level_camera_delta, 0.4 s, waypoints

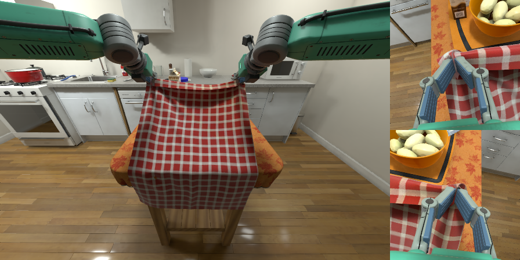R 180 104 546, 0 54 84, 100 1 0, 3. L -177 102 546, 0 54 84, 100 0 0, 3. Base. Head 0 32. Camera 1255, 0 53 85, 100 0 0

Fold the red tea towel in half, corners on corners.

R500478570509499500497 L501479571509500499497 E501500
